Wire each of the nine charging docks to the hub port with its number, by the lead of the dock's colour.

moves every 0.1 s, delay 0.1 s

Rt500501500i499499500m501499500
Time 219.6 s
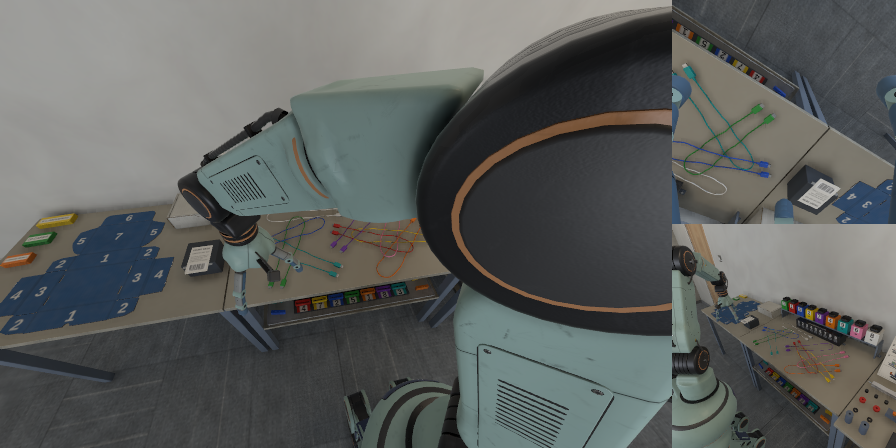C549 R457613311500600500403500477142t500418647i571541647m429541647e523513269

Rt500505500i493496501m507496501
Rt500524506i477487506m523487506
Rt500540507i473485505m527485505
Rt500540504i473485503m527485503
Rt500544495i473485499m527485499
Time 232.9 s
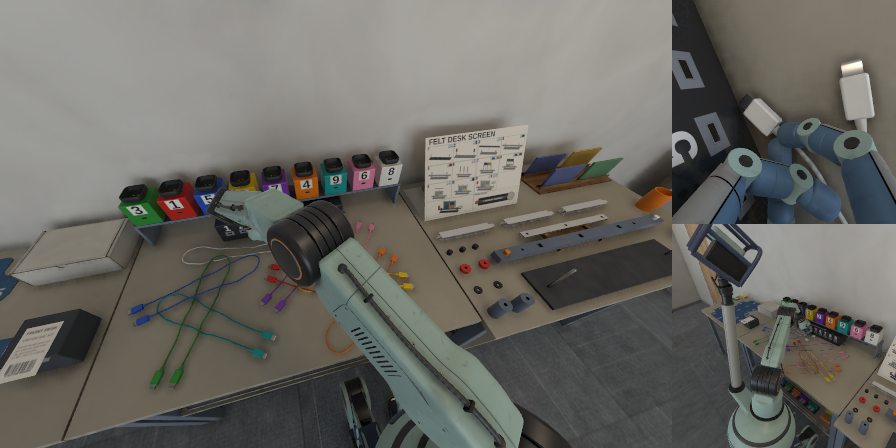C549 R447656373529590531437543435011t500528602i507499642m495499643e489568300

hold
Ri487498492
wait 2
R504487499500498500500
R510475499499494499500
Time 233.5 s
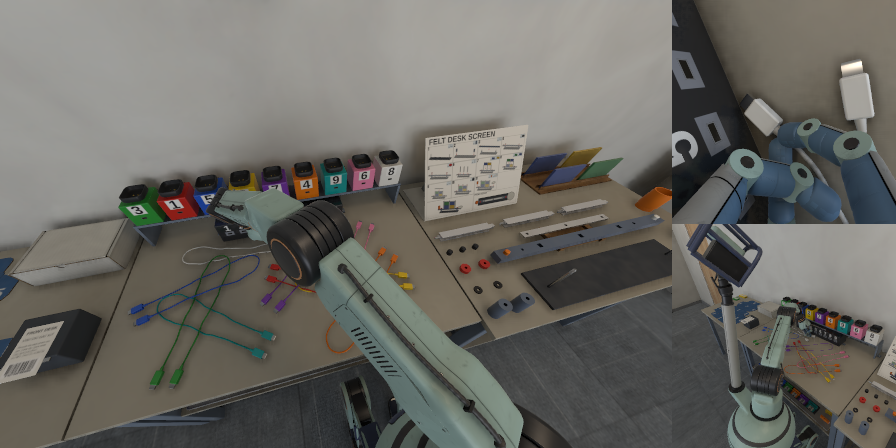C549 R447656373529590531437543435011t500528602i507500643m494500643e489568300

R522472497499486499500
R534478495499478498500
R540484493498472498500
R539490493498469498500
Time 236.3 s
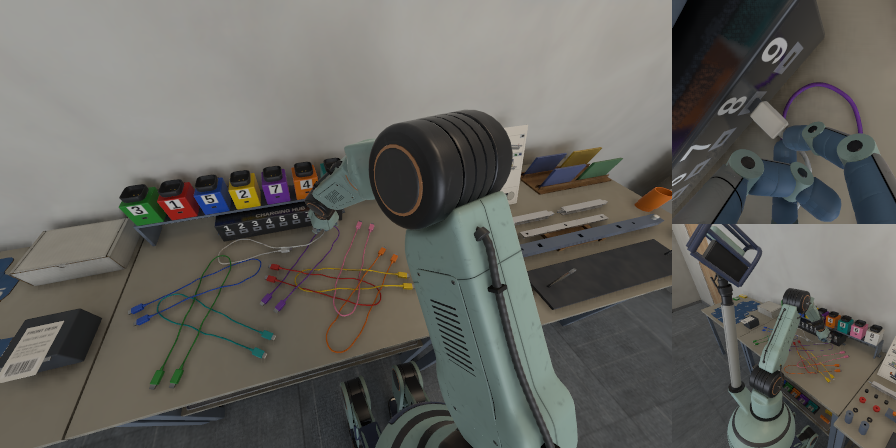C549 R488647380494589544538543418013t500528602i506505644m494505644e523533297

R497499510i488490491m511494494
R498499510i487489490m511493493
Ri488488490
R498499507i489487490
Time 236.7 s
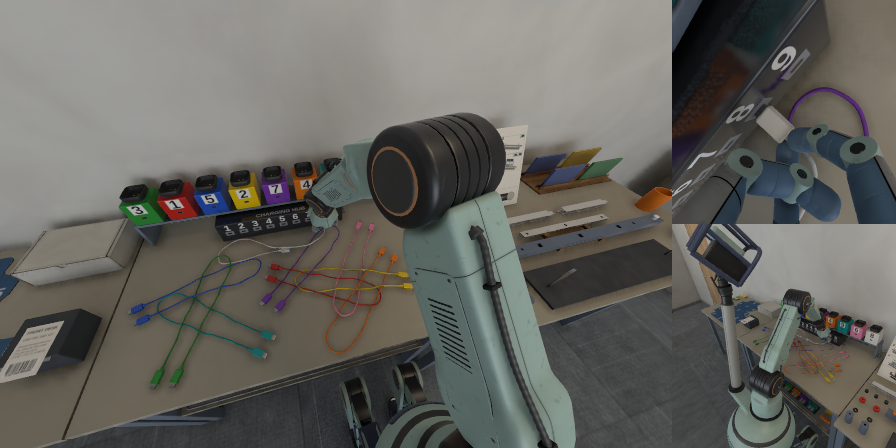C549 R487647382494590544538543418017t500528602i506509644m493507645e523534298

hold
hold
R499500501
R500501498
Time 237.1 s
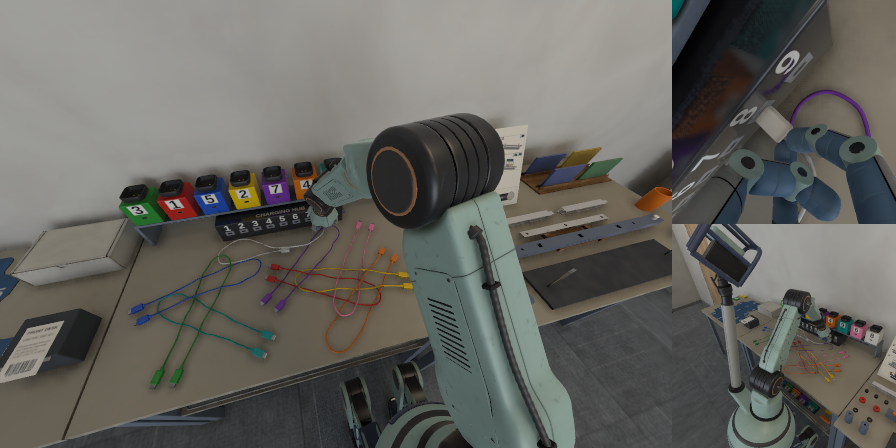C549 R487647383494590544538543418015t500528602i506508644m492506645e523534298

R500501498
hold
hold
hold
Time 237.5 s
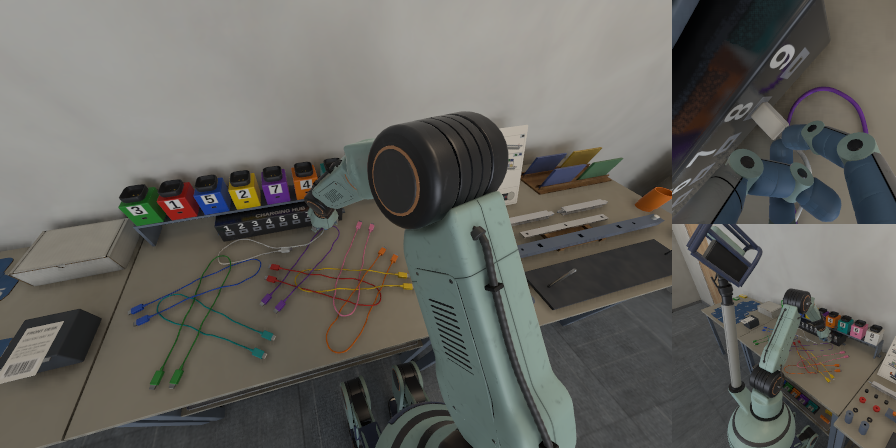C549 R487647381494589545538543418012t500528602i507503643m493501644e523534297

Ri513507501m487507501
Ri511506499m489506499
Ri511506499m489506499
Ri506504502m494504502
Ri501501504m500502503
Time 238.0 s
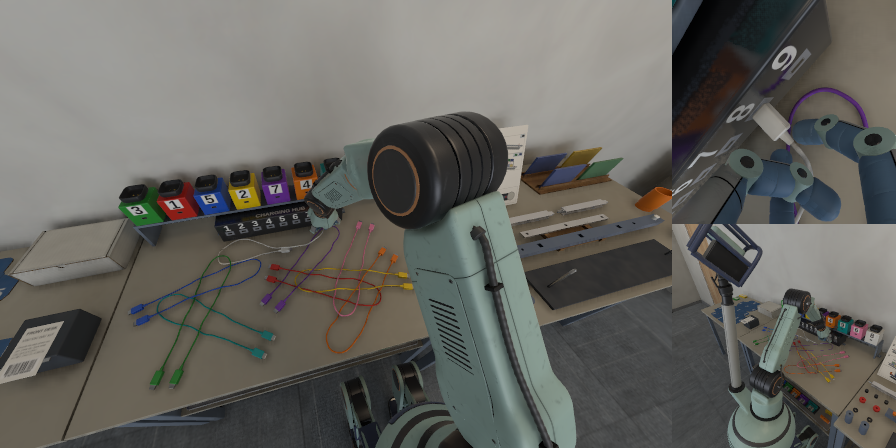C549 R487647382494589545538544418026t500528602i516508642m484507643e523534297

Ri498500504m502501503
Ri497499502m503500502
Ri497499501
hold
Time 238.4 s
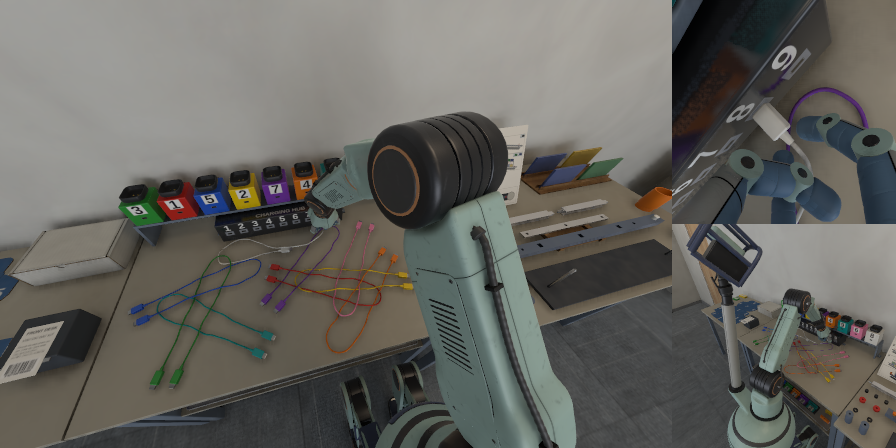C549 R487647382494589545538544418028t500528602i517510646m483509646e523534297

hold
Rm501500500
hold
R500498498
R498486491500506500500
R495476483500513500500
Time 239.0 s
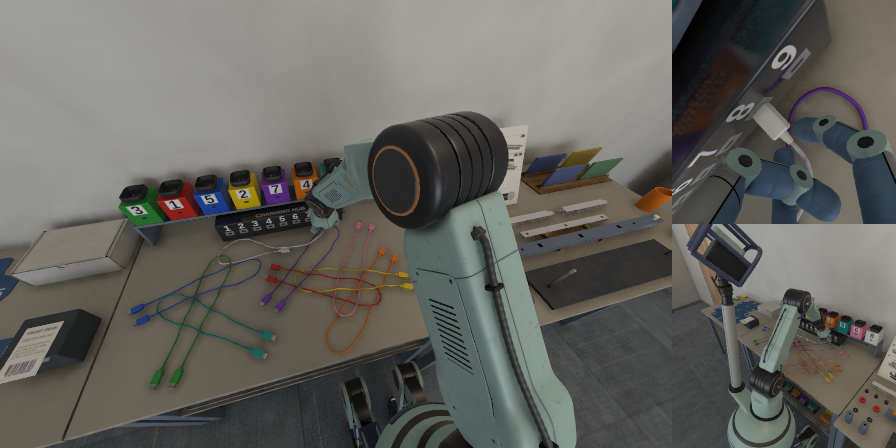C549 R487647381494589545538544418026t500528602i515509647m485509647e523533297

R492479479499525500500
R491488478499535501500
R490495479500540501500
R491498480500542501500
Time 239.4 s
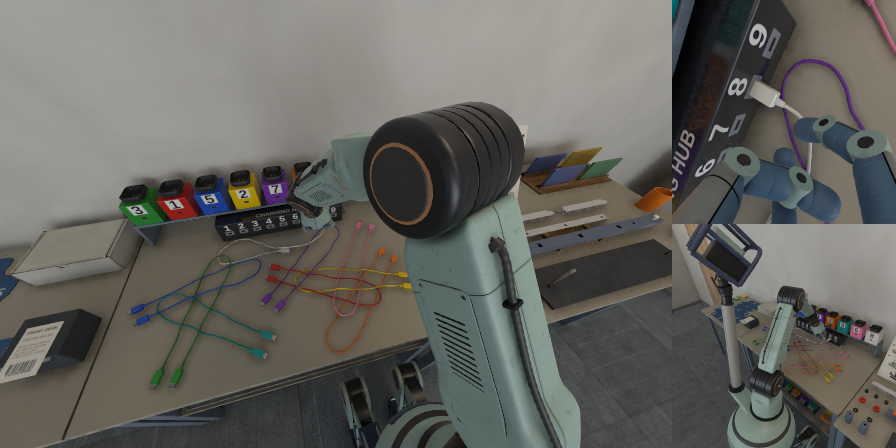C549 R485639373508589544507543410026t500528602i515509647m485509647e520529291

R492499482500542501500
R493501482500541501500
R493501483500541501500
R493500484500541501500
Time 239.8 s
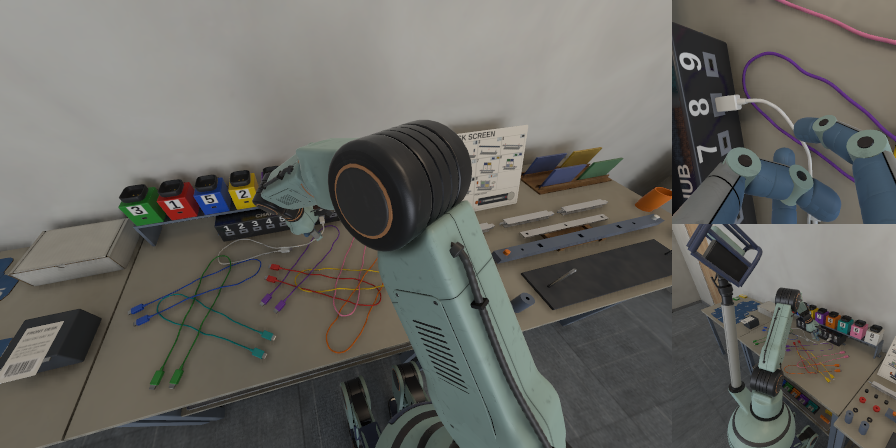C549 R482638364531590532453543423026t500528602i515509647m485509647e512534292

R494501485500542501500
R494501485501542501500
R494501485501542500500
R495501485501541500500
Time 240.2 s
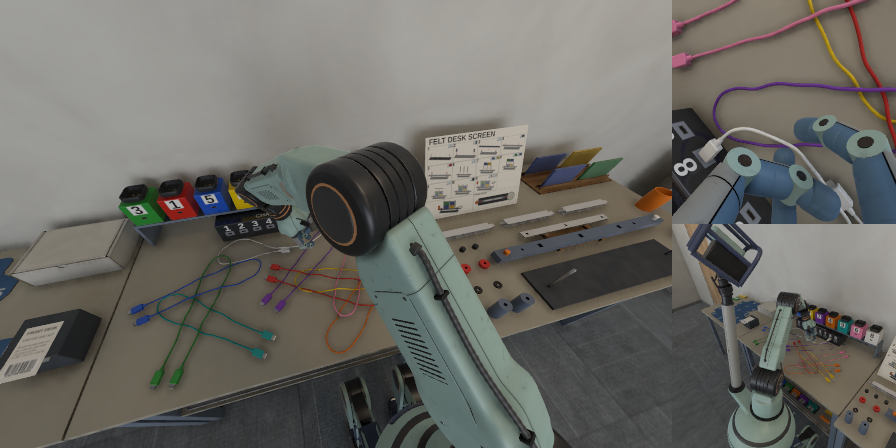C549 R479638357542590509416542466026t500528602i515509647m485509647e506542296

R495501485501541501500
R495501485501542501500
R495501485501542500500
R495501485501541500500
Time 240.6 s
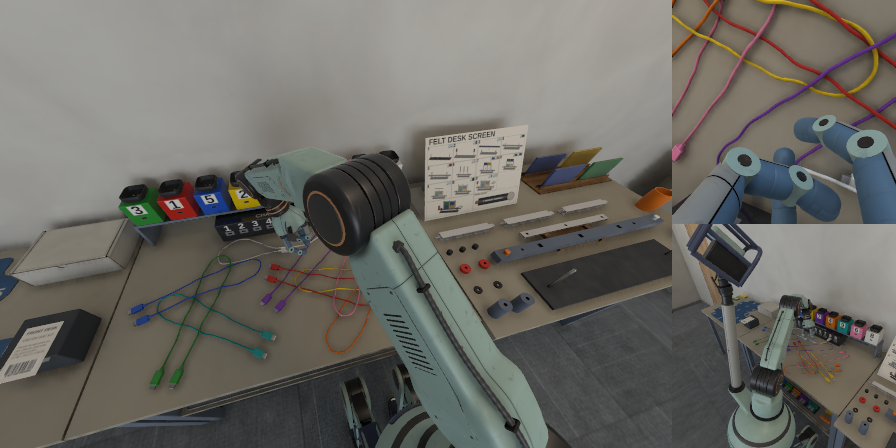C549 R477639349539591484412542523026t500528602i515509647m485509647e505547300

R495501485501541500500
R495501484501541500500
R494501483501541499500
R494501482500542499500
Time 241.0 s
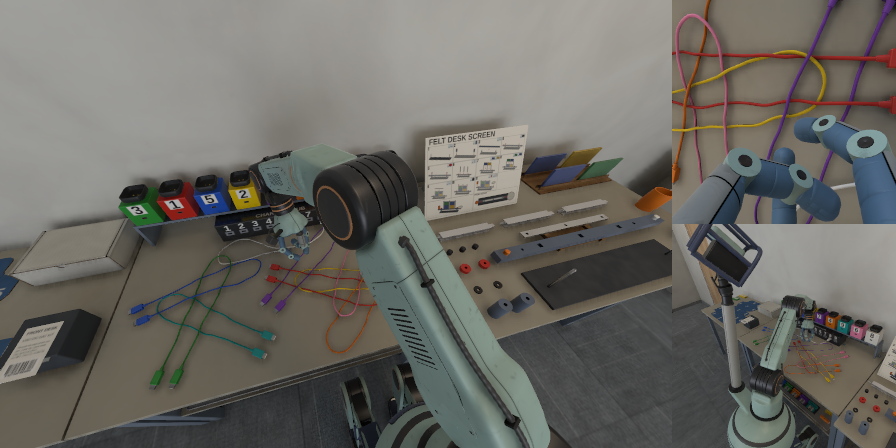C549 R473639341521591464448541575026t500528602i515509647m485509647e509545301

R494501482500541499500
R494501482501541499500
R493502480501541499500
R493503479500541500500
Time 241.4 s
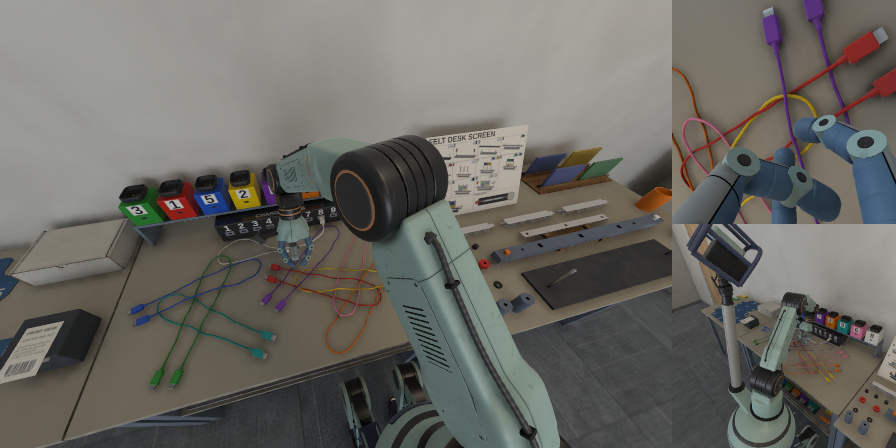C549 R470640334501591459495541591026t500528602i515509647m485509647e514540299

R492505477500540500500
R492507476500537499500
R492513477500525499500
R493516481500511500500
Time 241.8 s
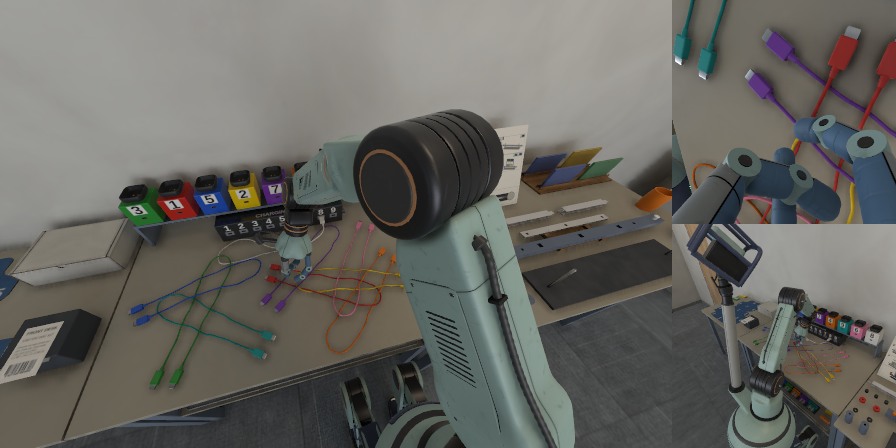C549 R466642324479591465547541578026t500528602i515509647m485509647e519531292

R496512489
hold
R500500500500500500500
hold
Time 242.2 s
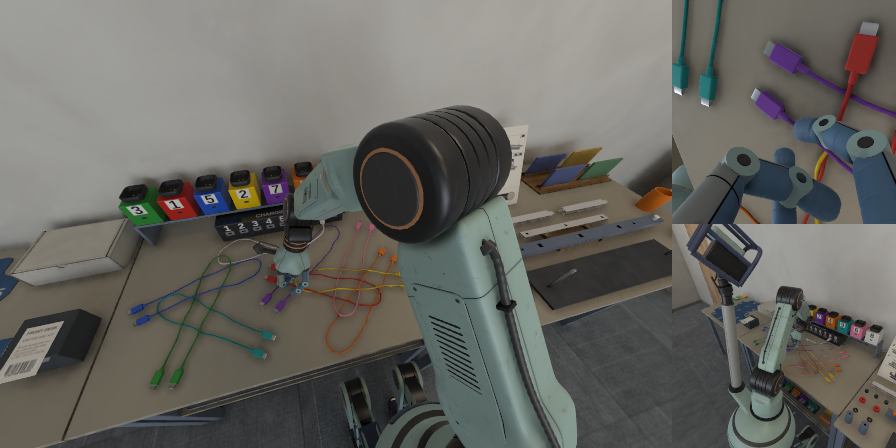C549 R464647319476591467555541573026t500528602i515509647m485509647e519530291

hold
R496508492502500498500
R492516485504500497500
R492517487
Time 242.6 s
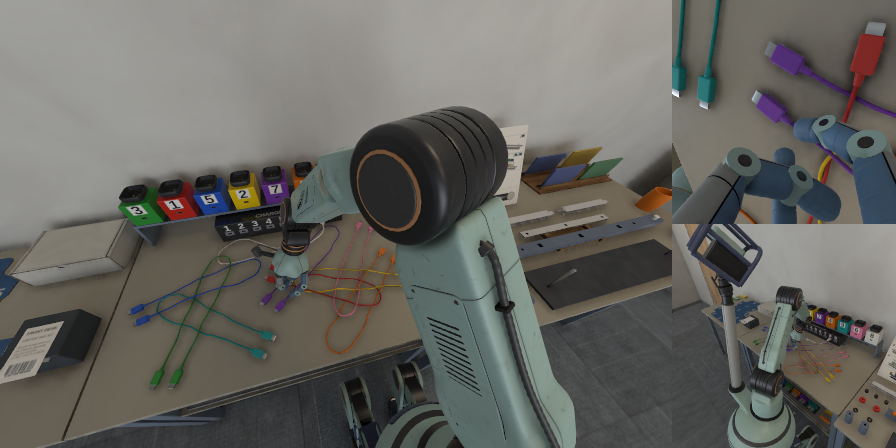C549 R462649317477592469556538574026t500528602i515509647m485509647e518530290

R496514493
R499511498
R500508500
R500504500
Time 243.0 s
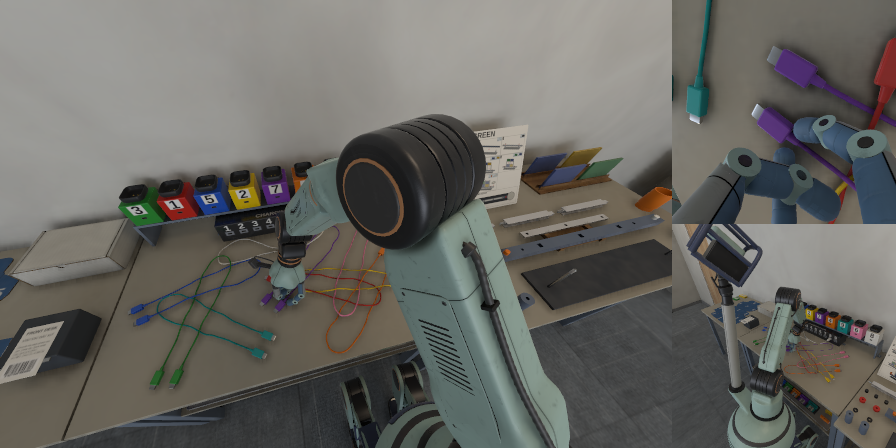C549 R461655314478593471556537574026t500528602i515509647m485509647e515532291

hold
hold
Ri481489490m519489490
hold
hold
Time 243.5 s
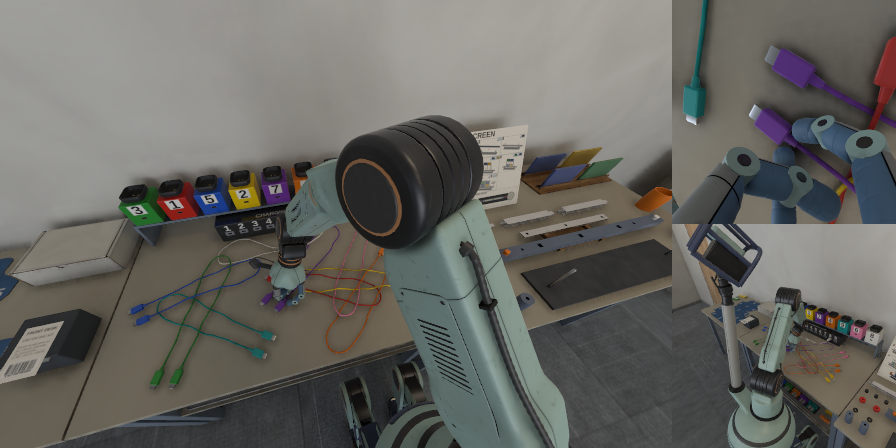C549 R461655314478593471556536574019t500528602i511506645m489506645e515532291

Ri488498494m513498494
Ri489501495m512500495
hold
hold
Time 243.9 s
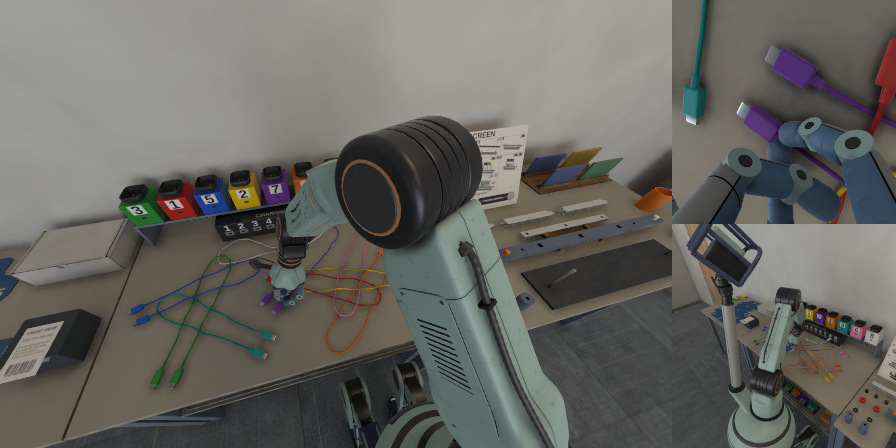C549 R461655314478593471556537574013t500528602i508501643m492501644e514532291

Ri489499495
hold
hold
R500488500510499492500
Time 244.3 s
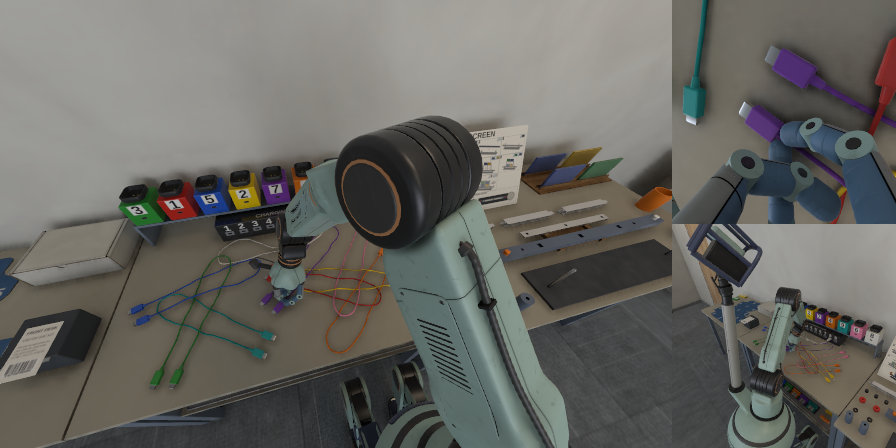C549 R461655314478593471556537574013t500528602i508501644m492501644e514532291

R499475500520496485500
R499470503522485487500
R502472507519474491500
R505476511516466494500
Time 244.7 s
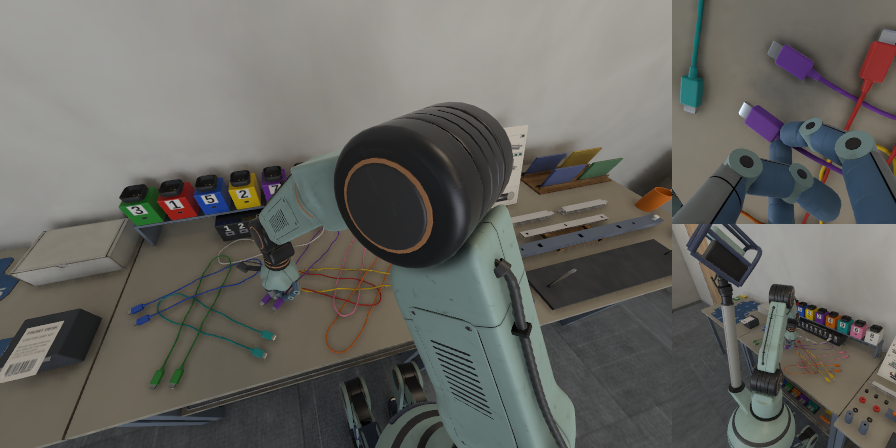C549 R462648315494599491552511585013t500528602i508501644m493501644e515526283

R506479512513463496500
R507483513510463498500
R508485514507462500500
R509488516505461501500
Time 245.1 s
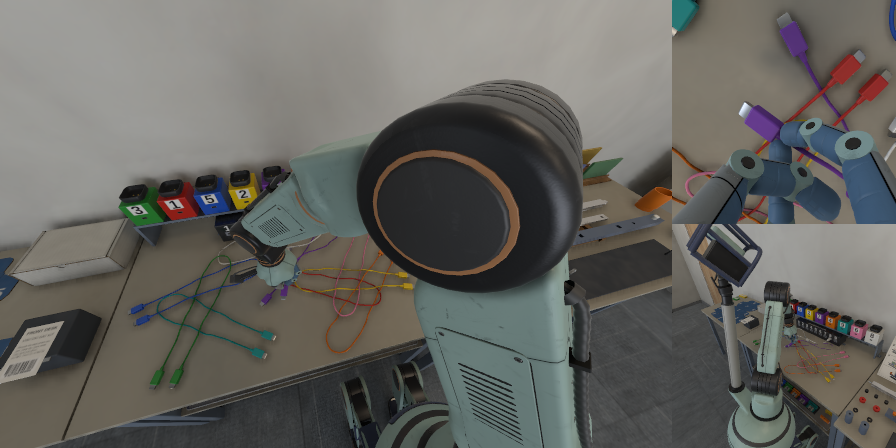C549 R464638321500599510501490599013t500528602i508501644m493501644e519521276

R509490517504461501500
R509492518503461501500
R509494519502461501500
R509496520501460500500
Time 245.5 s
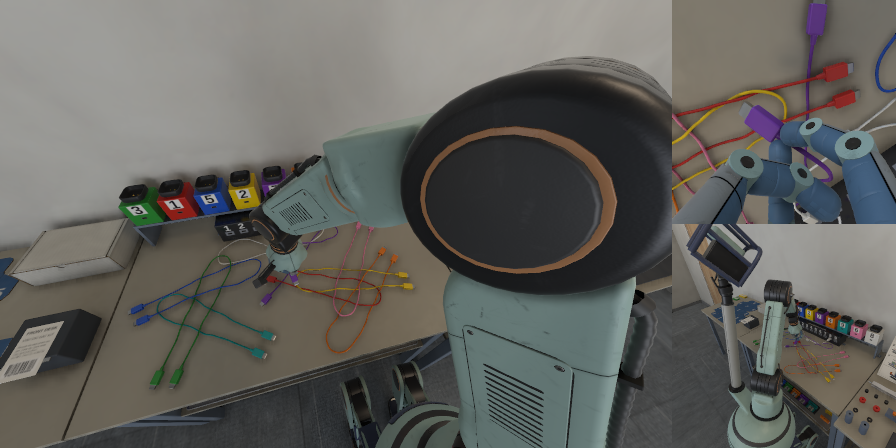C549 R468634328491599514446483583013t500528602i508501644m493501644e525518275

R508497520500460499500
R507498520500460499500
R507499520500460499500
R507500520500459498500
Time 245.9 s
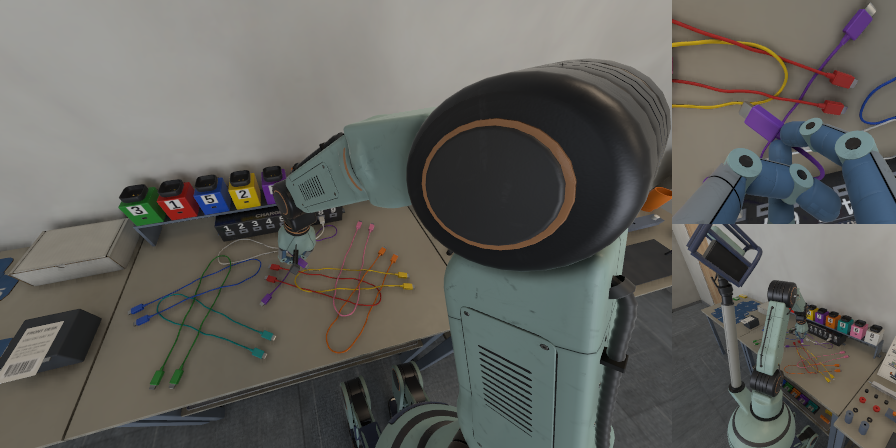C549 R471632336485599507409483539013t500528602i508501644m493501644e526519279

R506501520500460497500
R505502520501461496500
R505503520502461496500
R505504519502460495500
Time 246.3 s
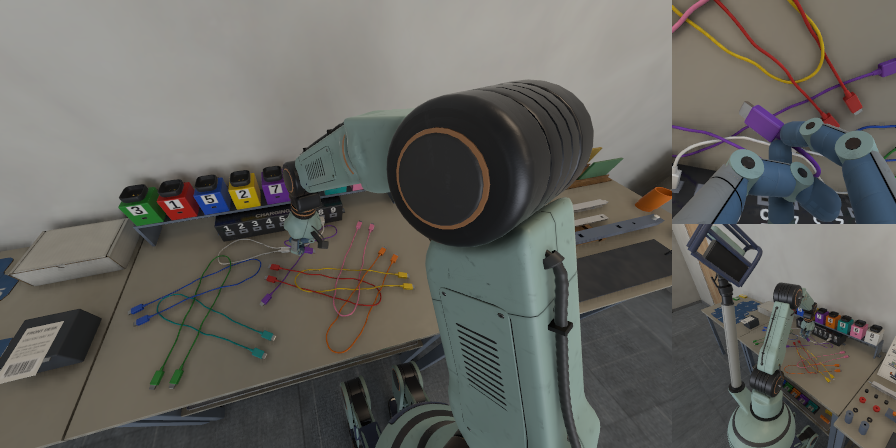C549 R474632345487599498403487481013t500528602i508501644m493501644e524524286

R505505519503460495500
R504507518505461495500
R504509517506461495500
R503511516507461495500
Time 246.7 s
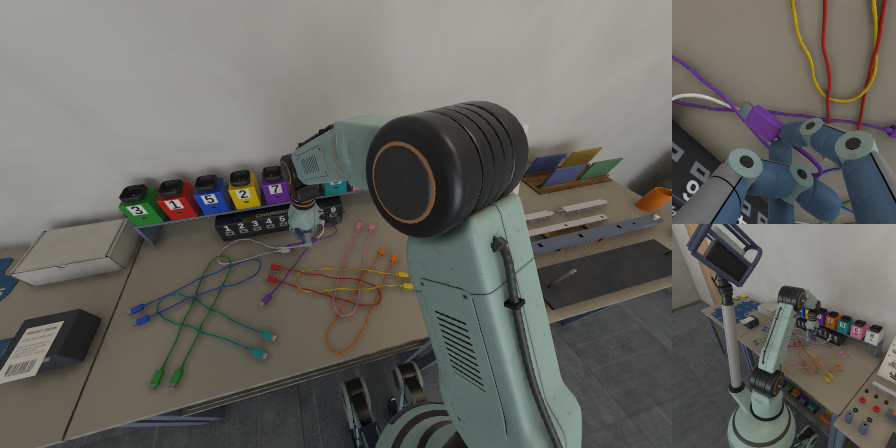C549 R477635354497600498435497424013t500528602i508501644m493501644e521531293

R503513516509463496500
R503515516510463498500
R503515516511463499500
R501515519513465500500
